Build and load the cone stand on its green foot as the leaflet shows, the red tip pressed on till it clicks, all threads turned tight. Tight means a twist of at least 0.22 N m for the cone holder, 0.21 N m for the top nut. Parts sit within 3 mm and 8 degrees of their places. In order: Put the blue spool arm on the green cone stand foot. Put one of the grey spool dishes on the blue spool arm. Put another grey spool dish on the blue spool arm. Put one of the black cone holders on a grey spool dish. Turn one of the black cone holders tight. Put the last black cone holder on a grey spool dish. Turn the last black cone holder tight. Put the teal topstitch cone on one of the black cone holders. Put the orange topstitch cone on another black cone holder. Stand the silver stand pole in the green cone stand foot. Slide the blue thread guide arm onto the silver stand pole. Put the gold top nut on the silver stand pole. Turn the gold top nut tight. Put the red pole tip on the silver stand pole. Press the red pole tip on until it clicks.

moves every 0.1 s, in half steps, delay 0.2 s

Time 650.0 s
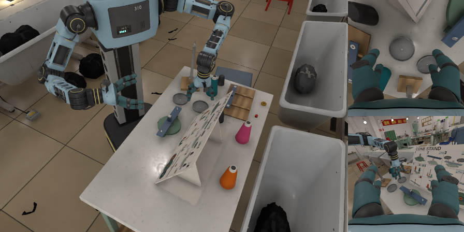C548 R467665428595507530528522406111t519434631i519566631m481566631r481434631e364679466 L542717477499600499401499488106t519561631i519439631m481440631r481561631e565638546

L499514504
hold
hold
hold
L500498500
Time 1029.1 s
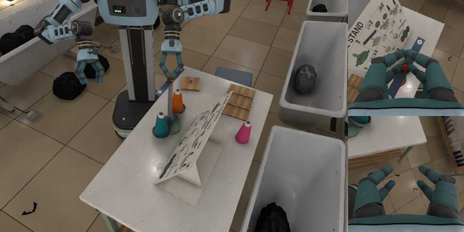C548 R414675455516576437430464438049t518467631i519533631m481533631r481467631e345660528 L500653441498577436400499502000t519506630i519493630m481485631r481512631e556616530

Lt500502500i500500499m500503499r500498499
Lt500508501i500494501m500499500r500503500
Lt500512501i500489501m500497500r500506500
Lm500497500r500506500
hold
L499498502r500502500
hold
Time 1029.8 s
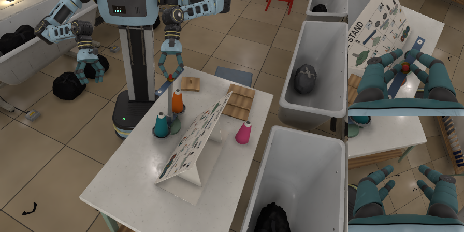C548 R414675455516576437430464438049t518467631i519533631m481533631r481467631e345660528 L500653441498577436400499502019t519518631i519483631m481482631r481518631e556616530

L499496502
L499488502
L499480502
L499472502
L499472504
L499478504
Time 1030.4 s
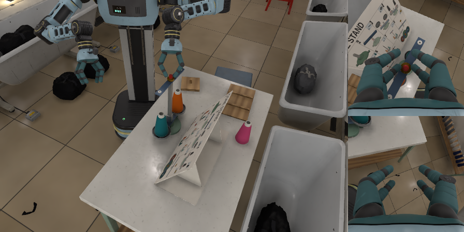C548 R414675455516576437430464438049t518467631i519533631m481533631r481467631e345660528 L501651441498577436400499502021t519518631i519482631m481482631r481519631e556615530

hold
hold
hold
L503500499513500498500t500495500i500506500m500505500r500495500e486486486
L504502495529500497500
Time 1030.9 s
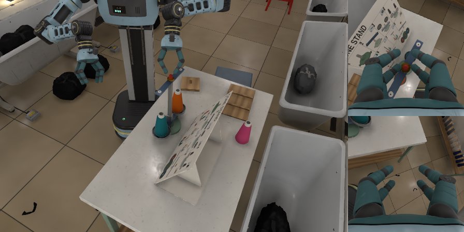C548 R414675455516576437430464438049t518467631i519533631m481533631r481467631e345660528 L500648441498577437400499502020t519518631i519482631m481482631r481519631e555614530

L503502492539500497500t500495500i500506500m500505500
L500502494543500498500t500495500i500506500m500505500r500495500
L498502495544500501500t500495500i500506500m500505500r500495500
L498502495544500501500t500495500i500506500m500505500r500495500
L498504495545500499500t500495500i500506500m500505500r500495500
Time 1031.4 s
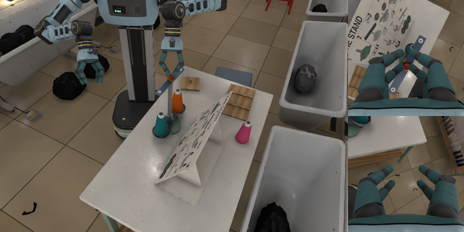C548 R414675455516576437430464438049t518467631i519533631m481533631r481467631e345660528 L501649440499591458400500502004t519510631i519490631m481489631r481512631e548611523

L498504495541500498500t500495500m500505500r500495500
L498502499529500497500m500504500r500495500
L497500501515500499500t500496498i500506497m500505498r500496498
Lt500495498i500507497m500506498r500495498
Li500507497
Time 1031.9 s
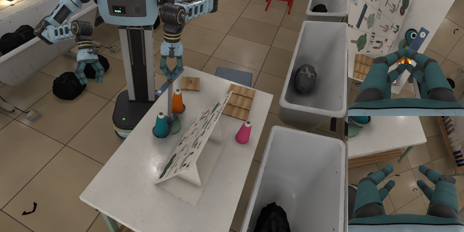C548 R414675455516576437430464438049t518467631i519533631m481533631r481467631e345660528 L501650439500598483400500502000t519506632i519493632m481493632r481507631e538609515

L501498503t500495498i500507497m500506497r500495498
hold
Lt500496498
Lm500505498
L499500504i500506497
L499504504
L496508505
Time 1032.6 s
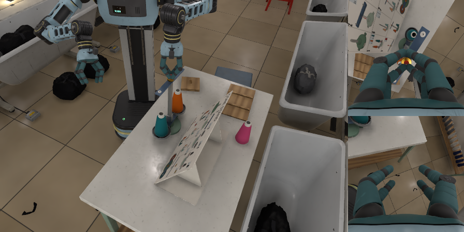C548 R414675455516576437430464438049t518467631i519533631m481533631r481467631e345660528 L501650439500599483400500502000t519506631i519494632m481494631r481507631e537609515

L499510504t500497498
L499512504i500506497
L499512502m500505498
L499512502r500496498
L499516502
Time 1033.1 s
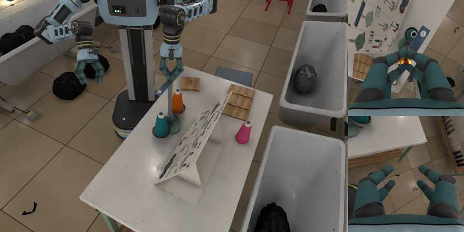C548 R414675455516576437430464438049t518467631i519533631m481533631r481467631e345660528 L500652439500599483400500502000t519506631i519494631m481494631r481507631e538610515

L500516500t500497499m500504498
hold
L503512499
L503506499
L502500501t500498499
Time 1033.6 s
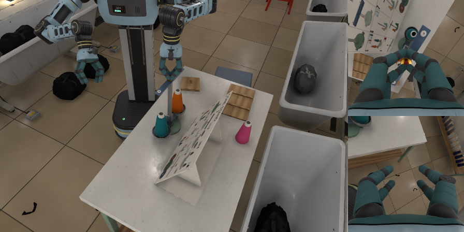C548 R413675455516576437430464438049t518467631i519533631m481533631r481467631e345660528 L500652440500599483400500502000t519506631i519494631m481494630r481507631e538610515

L500494500
L499492502
hold
Li500503497
Lt500498498i500503498
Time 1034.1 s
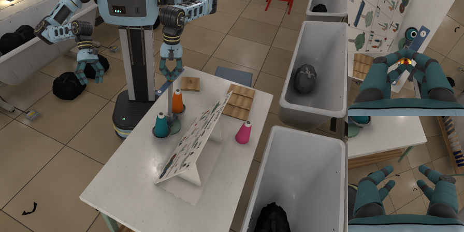C548 R414675455516576437430464438049t518467631i519533631m481533631r481467631e345660528 L500651439500599483400500502000t519507631i519494631m481494631r481507631e538610515

hold
Lt500498499
hold
Lt500502500i500499499m500500499r500500499
Lt500510500i500491500m500492500r500508500
Lt500514501i500485501m500487501r500512501
Li500487501m500488501r500511501
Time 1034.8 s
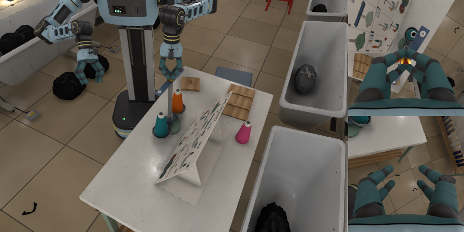C548 R414675455516576437430464438049t518467631i519533631m481533631r481467631e345660528 L500651439500599483400500502007t519513630i519489630m481490631r481511630e538610515

Li500493500
Lt500501500i500498500
L501506503r500501500e498496499
L501514503t500499500
L499520502i500501500m500501500
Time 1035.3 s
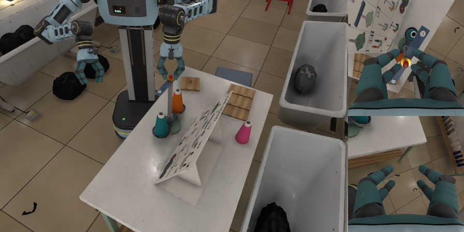C548 R414675455516576437430464438049t518467631i519533631m481533631r481467631e345660528 L501651439500599483400500502025t519521631i519480631m481481632r481519631e538610515

L499520502t500499500
L499514502r500499500
Lt500499500i500501500
hold
hold
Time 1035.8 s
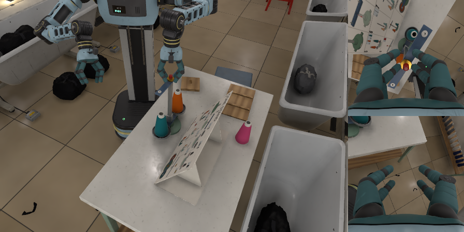C548 R414675455516576437430464438049t518467631i519533631m481533631r481467631e345660528 L501655439500599483400500502022t519519631i519481631m481481632r481519631e538611515

Lt500495500i500505500m500506500r500494500
hold
Lt500495500i500505500m500506500r500494500
Lt500495500i500505500m500506500r500494500
Lt500495500i500505500m500501499r500499499
L499500504t500495500i500505500
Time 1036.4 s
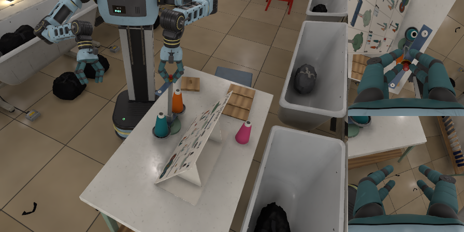C548 R414675455516576437430464438049t518467631i519533631m481533631r481467631e345660528 L501655439500599483400500502008t519512631i519487631m481486632r481514632e538611515

Lt500495500i500505500
Lt500495500i500505500
Lt500496500i500505500
Lt500498498i500504498m500506498r500494498
Lt500498498
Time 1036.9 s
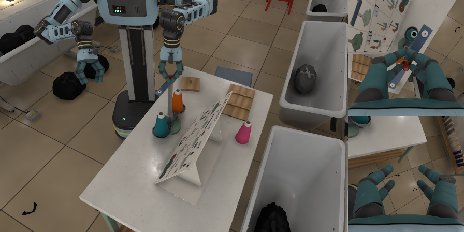C548 R414675455516576437430464438049t518467631i519533631m481533631r481467631e345660528 L500655439500599483400500502000t519506631i519493631m481486631r481514631e538611515

Lm500506498
hold
L499492502
L499488502
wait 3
L501496504
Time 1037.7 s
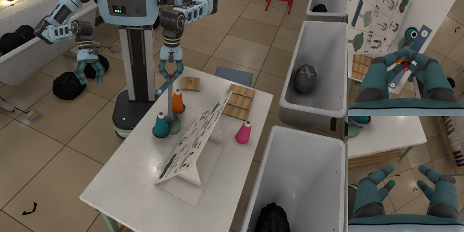C548 R414675455516576437430464438049t518467631i519533631m481533631r481467631e345660528 L500654439500599483400500502000t519506631i519493631m481486631r481514631e538610515

hold
hold
hold
L499502504
L499506504
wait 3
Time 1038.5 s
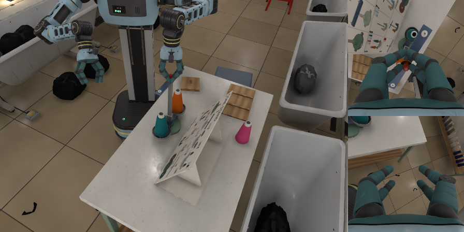C548 R414675455516576437430464438049t518467631i519533631m481533631r481467631e345660528 L501655439500599483400500502000t519506631i519493631m481486631r481514631e539611515

R521494507502498494500t500494500i500505500m500506500r500494500
R546488514504494489500t500492500i500508500m500508500r500492500 Lt500503500i500498500m500501499r500499499
R577482521506490483500 Lt500512501i500489501m500494500r500506500
R601482527507490481500 L501494503t500517501i500483501m500489500r500510500
R620486534507490481500m500502500 L501476503t500515500i500485500m500490500r500510500
